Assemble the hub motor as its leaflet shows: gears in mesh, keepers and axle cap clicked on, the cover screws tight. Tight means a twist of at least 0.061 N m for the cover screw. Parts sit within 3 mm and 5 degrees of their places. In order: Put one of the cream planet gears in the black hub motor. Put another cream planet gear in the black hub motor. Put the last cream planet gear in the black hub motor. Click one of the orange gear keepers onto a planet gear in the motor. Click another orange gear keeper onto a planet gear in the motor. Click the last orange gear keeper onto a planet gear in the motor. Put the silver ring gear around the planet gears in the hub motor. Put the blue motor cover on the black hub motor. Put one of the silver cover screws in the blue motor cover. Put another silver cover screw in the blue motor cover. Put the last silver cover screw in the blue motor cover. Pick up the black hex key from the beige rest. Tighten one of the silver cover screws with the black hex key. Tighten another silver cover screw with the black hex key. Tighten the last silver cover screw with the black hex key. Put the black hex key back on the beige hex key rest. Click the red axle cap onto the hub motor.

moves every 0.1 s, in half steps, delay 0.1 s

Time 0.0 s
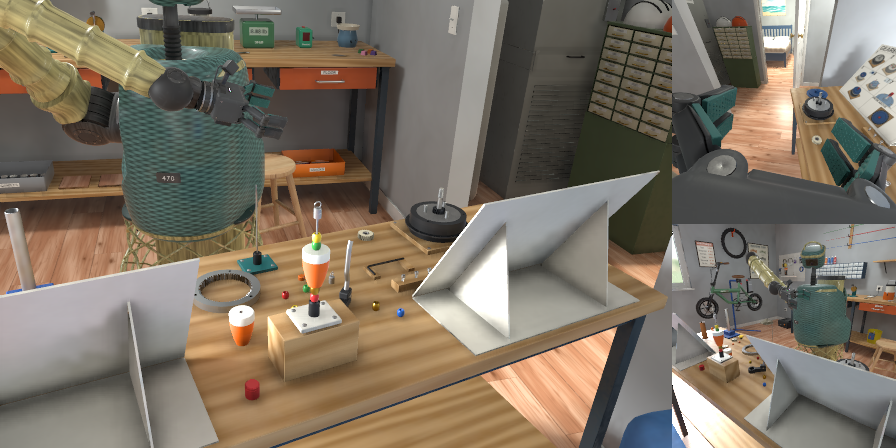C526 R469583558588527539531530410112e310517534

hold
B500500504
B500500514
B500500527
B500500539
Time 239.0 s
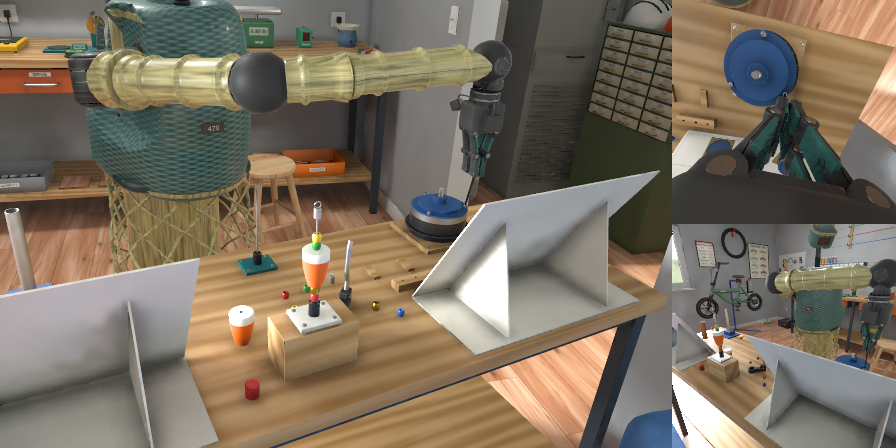C526 R580608553500600501596500527003e466558517

R488502497498598500500
R488502497498596502500
R490502501500596502500
R492502503500596502500
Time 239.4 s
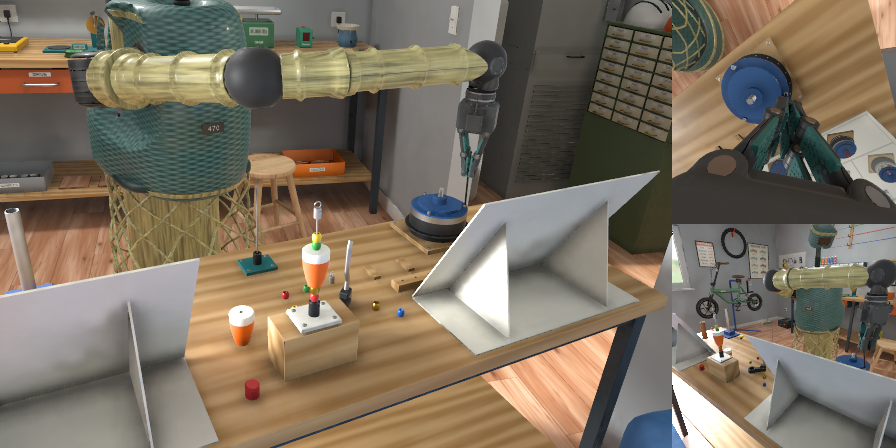C526 R578608553500600501589500454003e464555515

R492502503498596502500
R492502505498596502500
R495502506498596502500
R495502506500596502500
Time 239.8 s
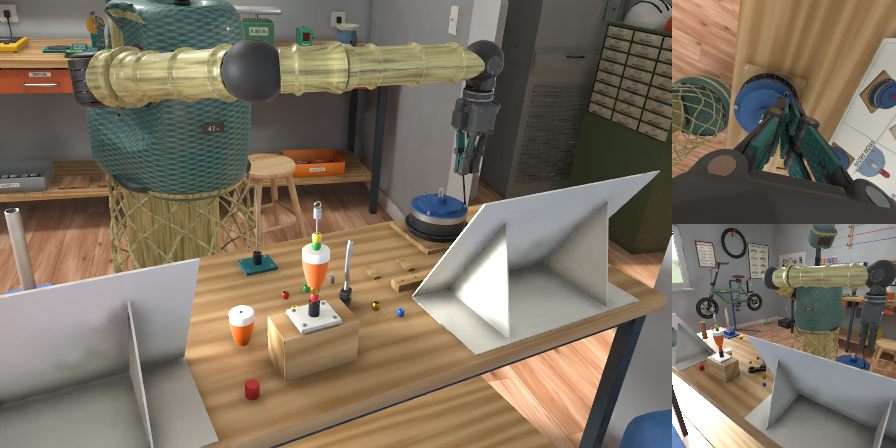C526 R577608554501600501535500406003e463552515

R497502508500598502500e502492506
R497502508500600502500
R499502508500602502500
R501502508500602502500
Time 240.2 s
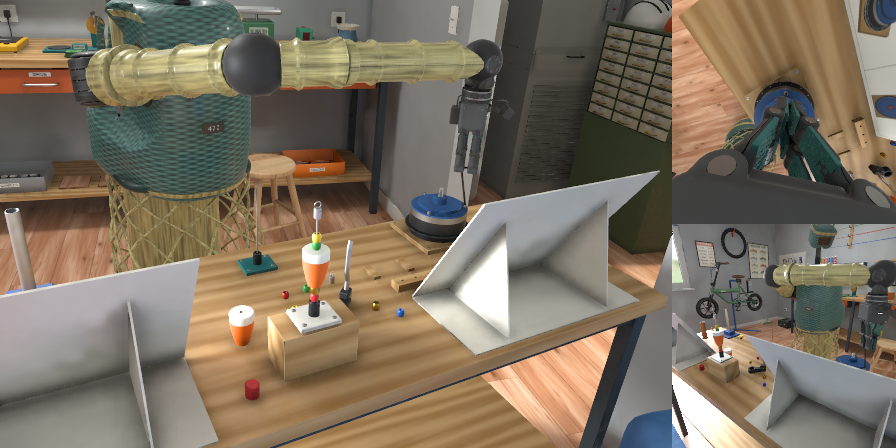C526 R577608556501600500462500408003e463550516

R503502508500602502500
R503502508500602502500
R505502508500602500500
R506502505500600500500
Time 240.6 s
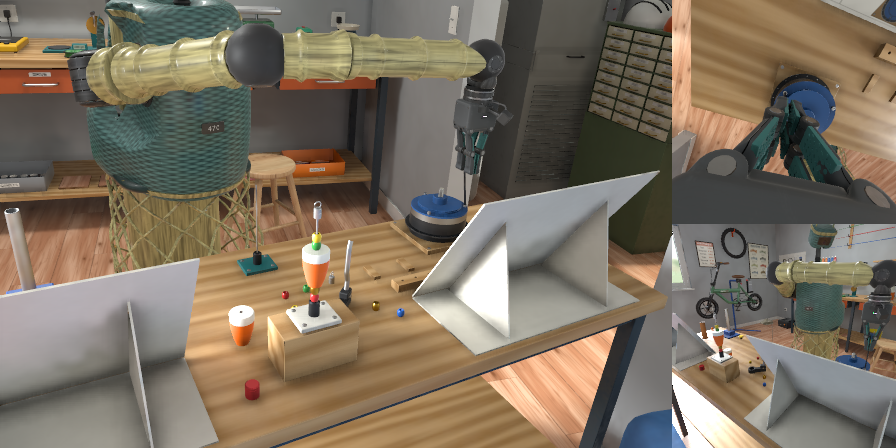C526 R578608557500600500412500453003e464546520

R506502503500600500500
R508502503500602500500
R508502501500602500500
R508502499500600502500
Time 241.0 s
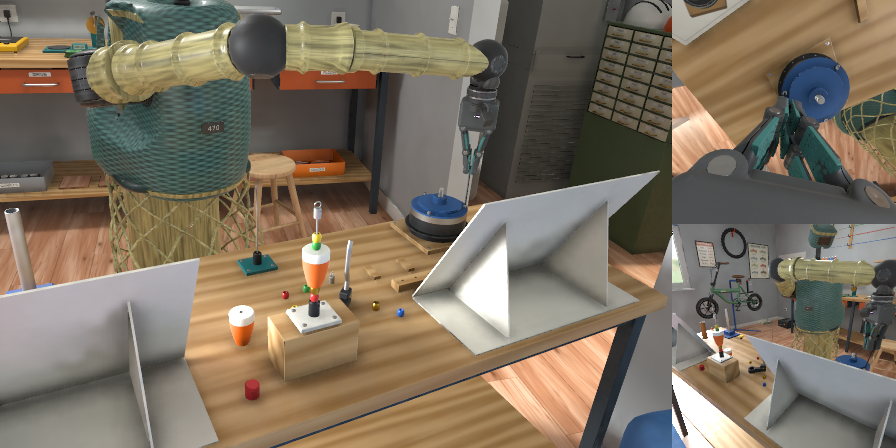C526 R580608557500600500407500538003e465542523

R506502498500582502500
R502502500500542500500
R500502502500510500525
hold
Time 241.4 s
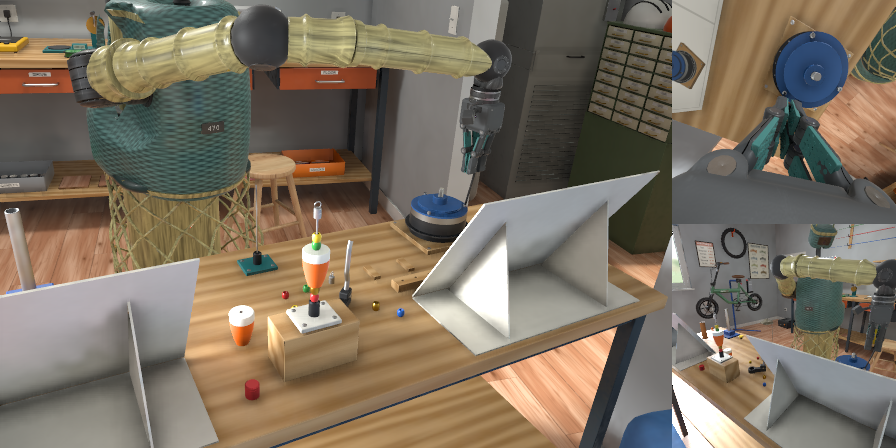C526 R581608557500600500443500582003e466539525

hold
hold
R498498498
hold
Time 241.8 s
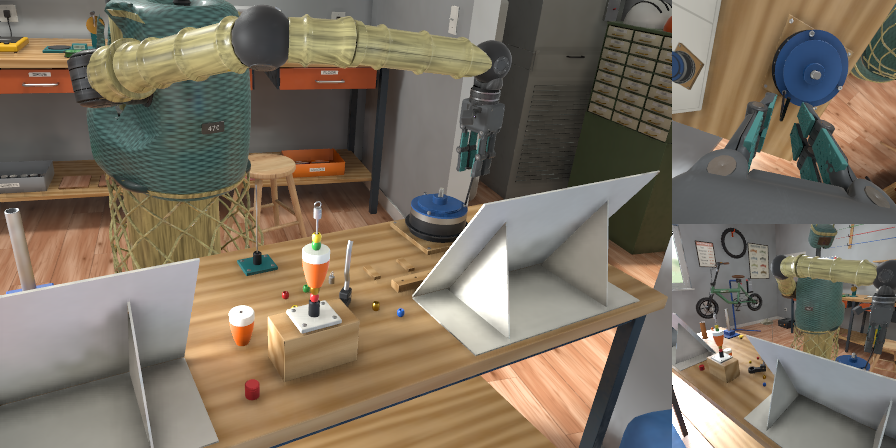C526 R581608557500600500442500582031e466539525

R500500500
hold
hold
R492486495500458500536
R485474487498414500500
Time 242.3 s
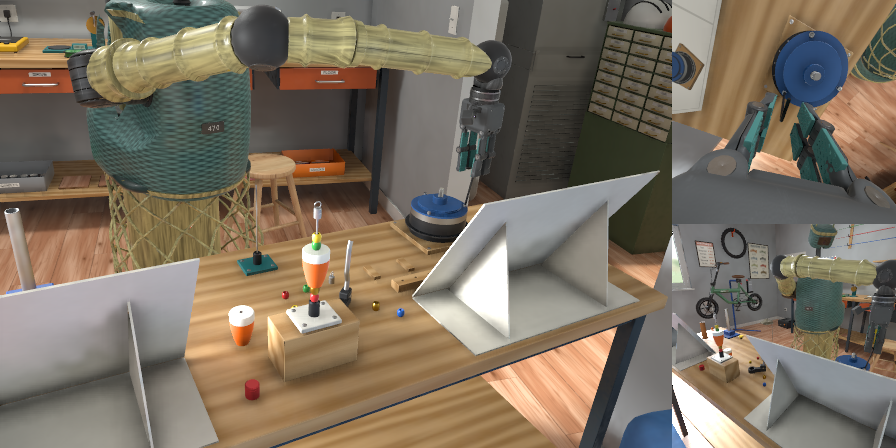C526 R581608557500600500442500582031e466539525

R487474489498400500500
R496482496500400500500
R500492500500400500500
R500498500500400500500
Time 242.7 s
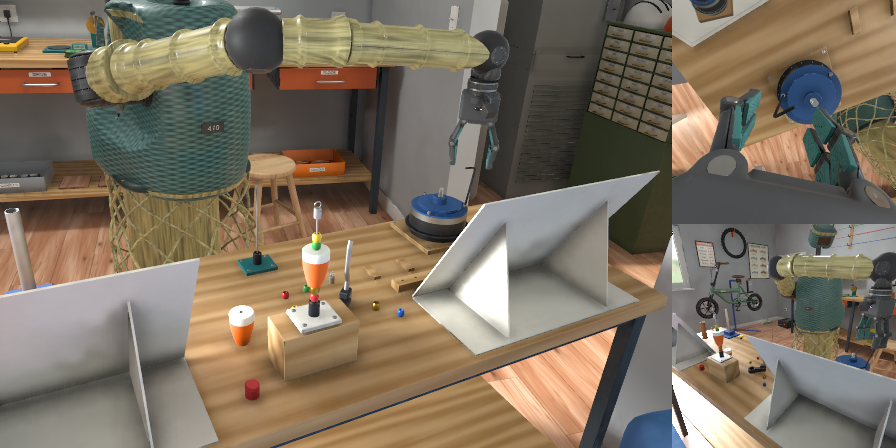C526 R579603555500600500401500515067e464540522

R500498500500400500500
R500500500500400500500e503524494
R500502500498400500500
R500500500498400500500
